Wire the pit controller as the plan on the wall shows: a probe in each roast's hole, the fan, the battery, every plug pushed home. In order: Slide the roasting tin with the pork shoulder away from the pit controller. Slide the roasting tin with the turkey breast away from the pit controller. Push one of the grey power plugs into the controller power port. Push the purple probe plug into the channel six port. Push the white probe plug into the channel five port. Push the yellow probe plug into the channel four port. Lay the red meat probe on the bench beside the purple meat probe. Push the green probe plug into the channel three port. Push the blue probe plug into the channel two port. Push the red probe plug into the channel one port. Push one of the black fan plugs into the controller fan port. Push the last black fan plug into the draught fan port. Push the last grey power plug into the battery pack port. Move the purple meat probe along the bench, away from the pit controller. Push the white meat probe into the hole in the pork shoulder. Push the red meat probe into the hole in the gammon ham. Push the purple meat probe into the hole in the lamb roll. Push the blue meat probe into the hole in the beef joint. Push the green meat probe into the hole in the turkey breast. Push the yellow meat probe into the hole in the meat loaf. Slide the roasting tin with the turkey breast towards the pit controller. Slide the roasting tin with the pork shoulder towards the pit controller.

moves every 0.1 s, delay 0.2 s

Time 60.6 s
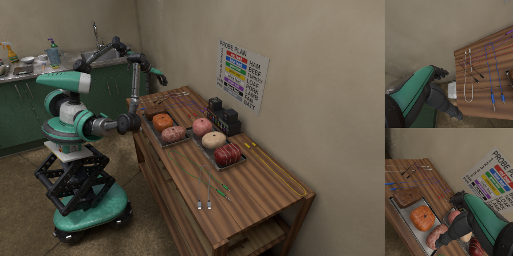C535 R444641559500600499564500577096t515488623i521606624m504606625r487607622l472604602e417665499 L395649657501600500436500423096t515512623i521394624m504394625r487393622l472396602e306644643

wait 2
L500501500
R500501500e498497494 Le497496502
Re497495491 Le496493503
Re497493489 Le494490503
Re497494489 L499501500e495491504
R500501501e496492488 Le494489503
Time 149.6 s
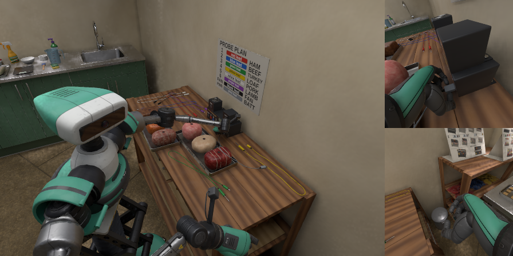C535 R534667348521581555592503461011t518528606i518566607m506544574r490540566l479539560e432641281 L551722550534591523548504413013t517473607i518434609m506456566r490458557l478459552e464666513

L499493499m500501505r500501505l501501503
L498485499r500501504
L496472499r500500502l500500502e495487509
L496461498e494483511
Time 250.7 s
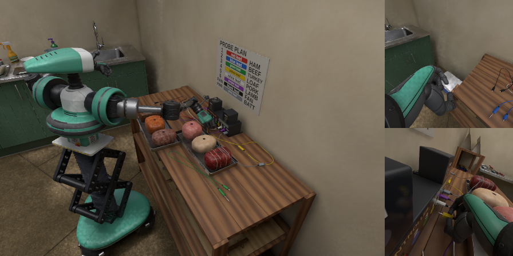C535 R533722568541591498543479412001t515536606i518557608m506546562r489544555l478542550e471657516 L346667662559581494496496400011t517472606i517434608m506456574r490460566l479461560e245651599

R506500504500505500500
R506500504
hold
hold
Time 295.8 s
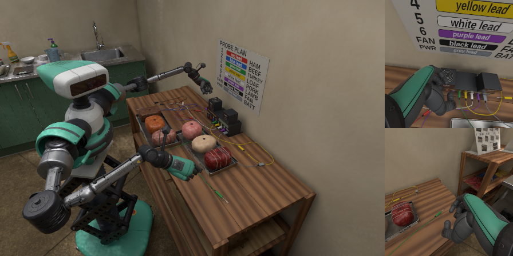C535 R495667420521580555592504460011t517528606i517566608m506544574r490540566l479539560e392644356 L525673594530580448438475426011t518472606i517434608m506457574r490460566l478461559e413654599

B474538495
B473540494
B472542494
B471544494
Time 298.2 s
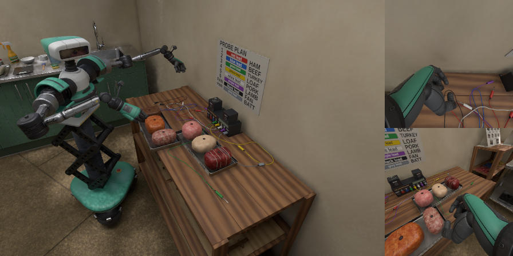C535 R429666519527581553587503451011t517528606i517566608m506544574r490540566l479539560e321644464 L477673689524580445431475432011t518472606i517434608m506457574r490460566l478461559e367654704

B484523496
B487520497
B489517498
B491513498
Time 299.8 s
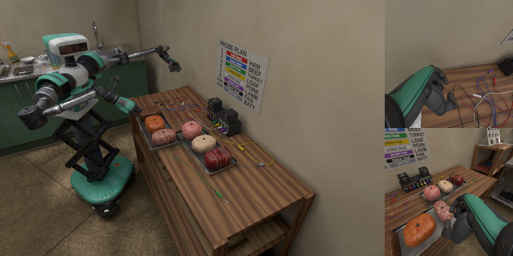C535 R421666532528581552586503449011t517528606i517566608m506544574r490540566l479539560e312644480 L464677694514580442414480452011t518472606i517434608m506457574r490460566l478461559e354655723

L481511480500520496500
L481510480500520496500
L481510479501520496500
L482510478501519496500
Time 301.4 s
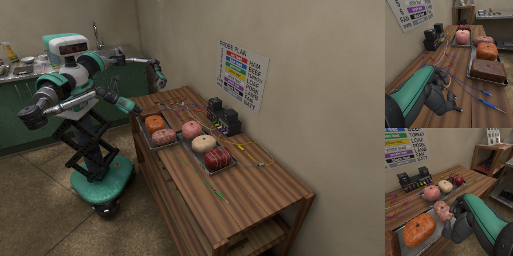C535 R421666532528581552586503449011t517528606i517566608m506544574r490540566l479539560e312644480 L431696660471586457417500556011t518472606i517434608m506457574r490460566l478461559e349659726

L481511478501519496500
L481511478501519496500
L481511478501520496500
L481511478501520497500
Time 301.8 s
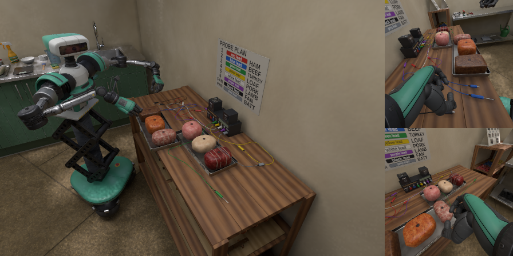C535 R421666532528581552586503449011t517528606i517566608m506544574r490540566l479539560e312644480 L424700651466588468435503576011t518472606i517434608m506457574r490460566l478461559e351662723

L480511478501519497500
L480513478501518496500
L480516478501517496500
L482523479500511498500
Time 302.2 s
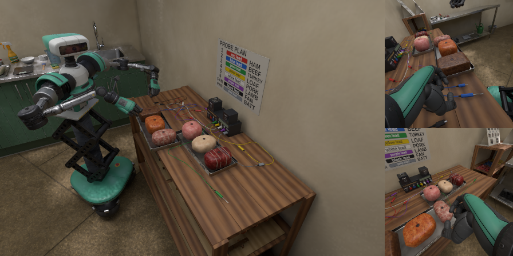C535 R421666532528581552586503449011t517528606i517566608m506544574r490540566l479539560e312644480 L415705642463591479459505591011t518472606i517434608m506457574r490460566l478461559e355667720

L484530482
L489531489
L494525495
L498514499
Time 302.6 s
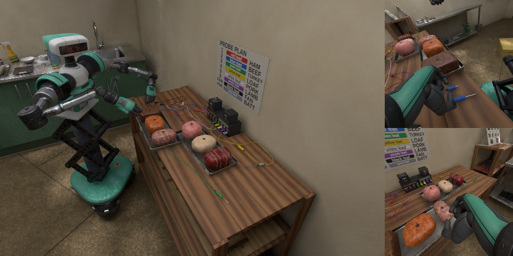C535 R421666532528581552586503449011t517528606i517566608m506544574r490540566l479539560e312644480 L409716635463591482468505595011t518472606i517434608m506457574r490460566l478461559e355672718

L500505500
hold
hold
hold
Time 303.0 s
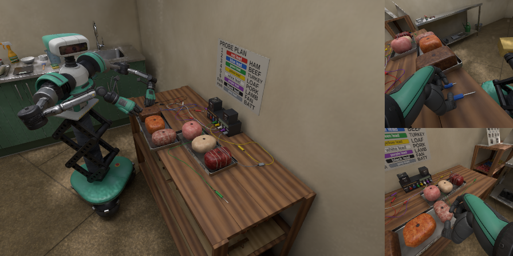C535 R421666532528581552586503449011t517528606i517566608m506544574r490540566l479539560e312644480 L409720635463591482468505594011t518472606i517434608m506457574r490460566l478461559e355673717

hold
hold
L500499501
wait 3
L501501497496501499500
L503502493492501497500
L504503489487502495500e497506499
L505503488484502495500
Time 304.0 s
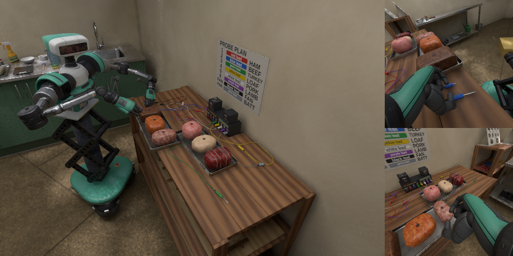C535 R421666532528581552586503449011t517528606i517566608m506544574r490540566l479539560e312644480 L409720634464591479468509594011t518472606i517434608m506457574r490460566l478461559e355674717

L505503488482502495500
L505505488483501495500
L504509490488501496500
L502513495493501497500
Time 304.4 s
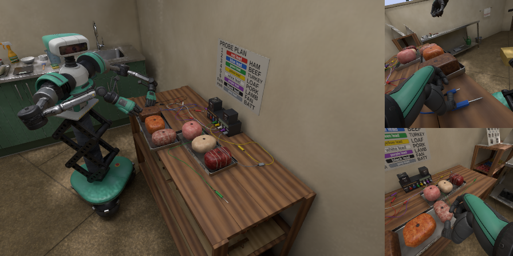C535 R421666532528581552586503449011t517528606i517566608m506544574r490540566l479539560e312644480 L411721629469587461472531591011t518472606i517434608m506457574r490460566l478461559e353679715

L499511503498500499500
L498508511503500501500
L499503509509500503500
L500503503514500504500
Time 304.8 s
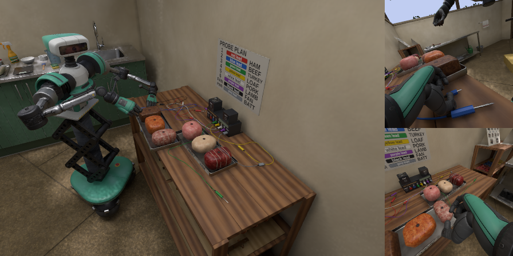C535 R421666532528581552586503449011t517528606i517566608m506544574r490540566l479539560e312644480 L412725628472584454474540588011t518471606i517434608m506457574r490460566l478461559e352682714

L501503497517500505500t499501500
L502502497518500505500
L502502497516500504500
L502502499512500503500
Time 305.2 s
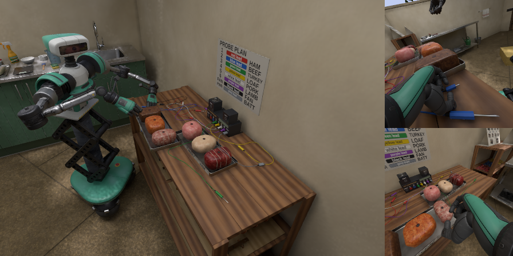C535 R421666532528581552586503449011t517528606i517566608m506544574r490540566l479539560e312644480 L412727629466590471472520594011t517472606i517434608m506457574r490460566l478461559e357679713

L501505499507500502500
L500507500
L500506500
hold
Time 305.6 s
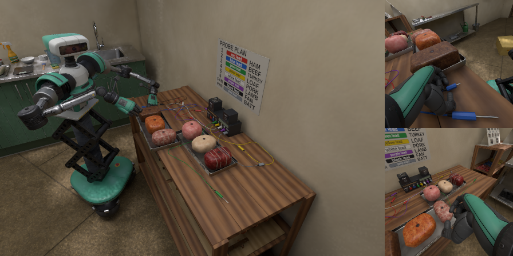C535 R421666532528581552586503449011t517528606i517566608m506544574r490540566l479539560e312644480 L412728629463591484472505596011t517472606i518435607m506457574r490460566l478461559e360678711

hold
hold
Lt500496501i501504500
hold
Li501505500
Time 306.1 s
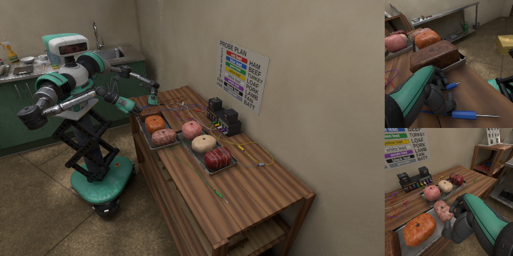C535 R421666532528581552586503449011t517528606i517566608m506544574r490540566l479539560e312644480 L412729630463592484472506596010t518471605i518435607m506457574r490460566l478461559e360679711

Lt499497501i500505500
Li500504501
Lt499498501i500505500
Lt499498499i500504498
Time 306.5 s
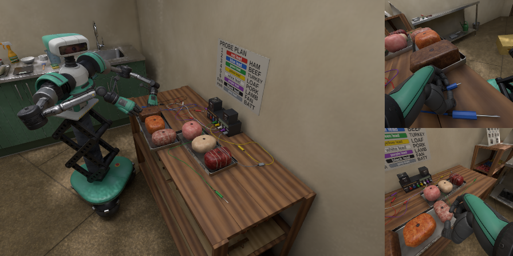C535 R421666532528581552586503449011t517528606i517566608m506544574r490540566l479539560e312644480 L413729630463592484472505596003t519467606i518441608m506457574r490460566l478461559e360679710

L499504499t500489494i502512492m500500498r500500497l501500498
Lt502480488i505519486m500500497
Lt502478487i505520485m500500497r500500497l501500497
L499500499t502477487i505522485m500500497r500500497
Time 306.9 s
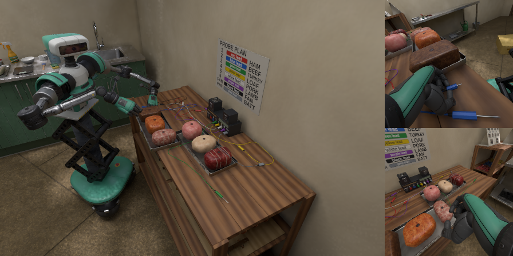C535 R421666532528581552586503449011t517528606i517566608m506544574r490540566l479539560e312644480 L413729629463591485472505596000t519466605i519444607m506457573r490460565l479461558e360679710

L499495499m500500497l501500498
L499487500t502477486m500500497r500500497l501499498
L500479500t501480488i504519487m500500497r500500497l500500498
L500477500t501484491i504515490m500500497l500500498
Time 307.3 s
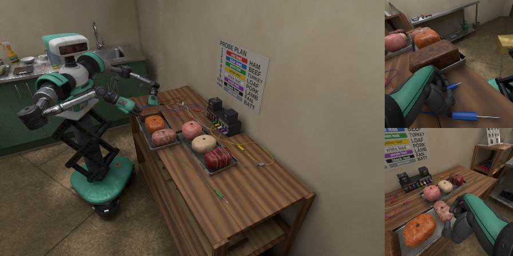C535 R421666532528581552586503449011t517528606i517566608m506544574r490540566l479539560e312645480 L412728629463591485472505596000t519465606i519444608m507457569r490460561l479460555e360678711

L500477500500500501500t500489494i502512493m500500497r500499497l500500498
L500483500t500490494i502511493m500500497l500499498
Lm500500497r500499498l500499498
L500498500
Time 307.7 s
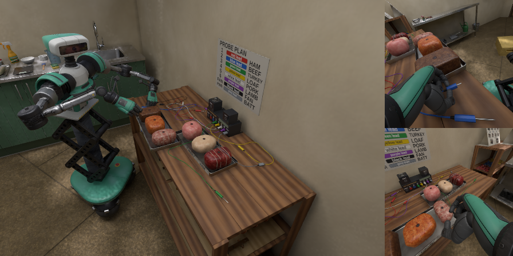C535 R421666532528581552586503449011t517528606i517566608m506544574r490540566l479539560e312644480 L412719629462591484472505596000t518465606i521444608m507457565r490459558l479460553e361676712

Lt504489494i495509495m500499499r500499499l500499499
hold
L501495499500497500500
L503488497500493500500t505488493i495509494m500499500r499499499e499492505
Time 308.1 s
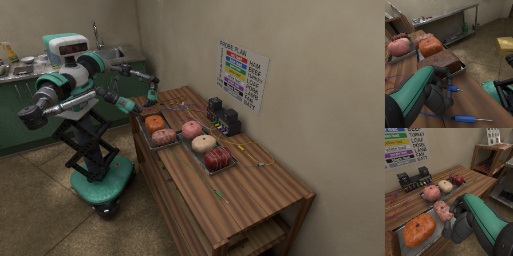C535 R421666532528581552586503449011t517528606i517566608m506544574r490540566l479539560e312644480 L412718629462591484472504596000t515465606i526446607m507456563r490459557l478459551e361675712

L507479495501488500500
L511473492502484500500
L515470489502482499500
L518471487502481499500t506488493i495511493r500499500
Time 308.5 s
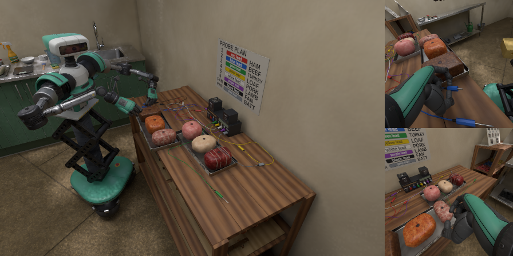C535 R421666532528581552586503449011t517528606i517566608m506544574r490540566l479539560e312644480 L415712628464591481461504592000t516465606i526446607m507455563r490458556l478458551e361672713

L520473486502481499500
L522477484502481500500
L525481482502480500500t505488493i499511494
L527486480502480499500t504485491i500513492
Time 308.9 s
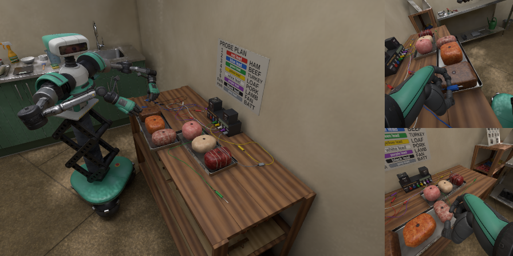C535 R421666532528581552586503449011t517528606i517566608m506544574r490540566l479539560e312644480 L422701622471592475438502578001t519466606i522445608m507455563r490457556l478458551e364669712

L528490479502480499500t503483490i502514491
L528494479502481499500t501481489i504515490
L528497479502481499500t500479487i504518488
L529500479503480499500t501478485i505520485
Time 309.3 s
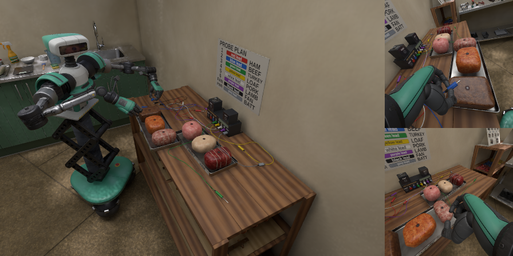C535 R421666532528581552586503449011t517528606i517566608m506544574r490540566l479539560e312644480 L434696614478593470419500558000t523465606i519444608m507455563r490457556l478458551e372669704

L529502478503480499500t501477484i505521484
L529504478502480499500
L528506478502480499500e517498470
L528507479502480499500
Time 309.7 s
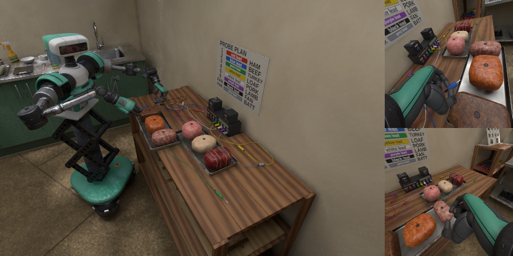C535 R421666532528581552586503449011t517528606i517566608m506544574r490540566l479539560e312644480 L446696605487594469406499535000t523464606i519444608m507455563r490457556l478458551e379669693

L528510479503481499500
L527512479503481499500
L526515480503480499500
L525519481502480499500
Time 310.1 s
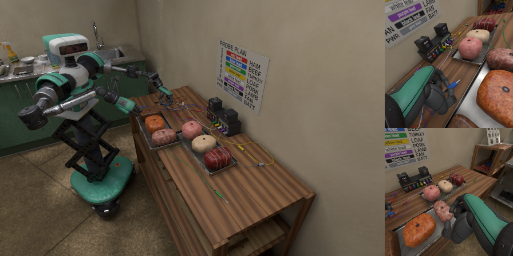C535 R421666532528581552586503449011t517528606i517566608m506544574r490540566l479539560e312645480 L458699596496595469400499509000t523464606i519444608m507455563r490457556l478458551e385669679

L523525482502482499500
L522532483502486500500
L517535487502491500500
L510533492t499478484
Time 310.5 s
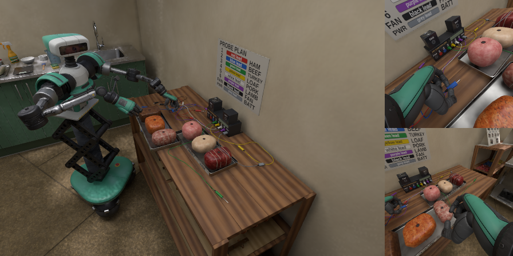C535 R421666532528581552586503449011t517528606i517566608m506544574r490540566l479539560e312645480 L468707589505596471401500483000t523464606i519444608m507455563r490457556l478458551e387669662

L504525497
L501513500
Lt499479486i505520485
Lt499483489i504517488m500500499r500499499l500499499
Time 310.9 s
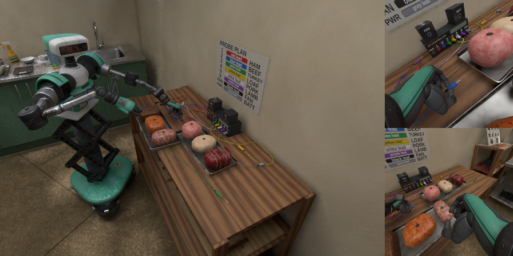C535 R421666532528581552586503449011t517528606i517566608m506544574r490540566l479539560e312645480 L472718586506596473402500478000t522464605i519444608m507455563r490457556l478458551e386671656

Lt498488492i503513491m500499498r500499498
Lt497491495i502511494
L500502500t498490494r500500499
L499509500m500501501r500500501l501501501
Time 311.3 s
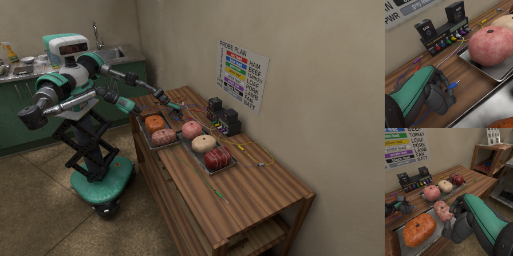C535 R421666532528581552586503449011t517528606i517566608m506544574r490540566l479539560e312645480 L472718586506596473402500478001t521465606i519444608m507454561r490456555l478457550e386672656

L499516500
L499519500e498504499
L499517499e498503498
L499514500
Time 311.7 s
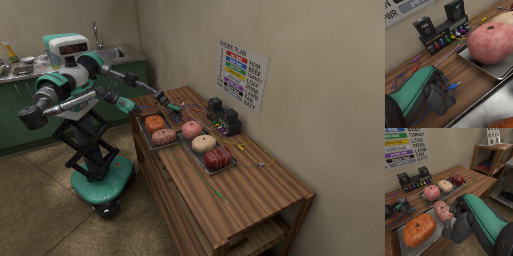C535 R421666532528581552586503449011t517528606i517566608m506544574r490540566l479539560e312645480 L472723586506596473402500478001t520465606i519444608m507455562r490456556l478458551e385673655

L498511500
L499507501
hold
hold
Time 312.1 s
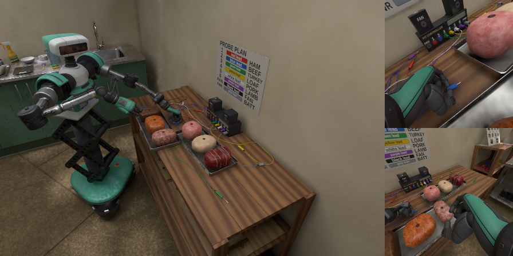C535 R421666532528581552586503449011t517528606i517566608m506544574r490540566l479539560e312645480 L471728585506596473402500478001t520465606i519444608m507455562r490456556l478458551e385675654

Lt500492496i502508495
Lt500497499i501503499
Lt500501500i499500500
Li499499500
